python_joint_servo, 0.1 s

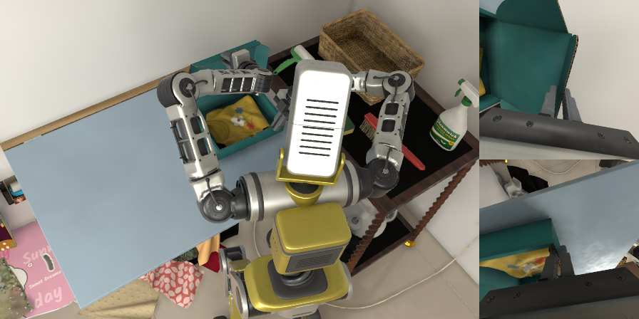R joints 104 33 -120 93 -51 54 112, 442 -68 55, -15 44 -88, -94 -33 0, 6. L joints 130 14 -122 105 -122 81 23, 561 94 282, 87 30 -39, 37 13 92, 14. Torso joints 319. Base. Camera -592 379 1460, 54 -17 -82, -21 -98 7
right.servo_j([1.812, 0.570, -2.088, 1.625, -0.886, 0.942, 1.956])
right.gripper.move(0.006)
left.servo_j([2.276, 0.252, -2.121, 1.837, -2.137, 1.411, 0.400])
left.gripper.move(0.014)
torso.move(0.319)
base.move(0.000, 0.000, 0.000)

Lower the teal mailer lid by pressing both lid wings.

right.gripper.move(0.008)
left.servo_j([2.277, 0.251, -2.120, 1.839, -2.136, 1.413, 0.402])
left.gripper.move(0.030)
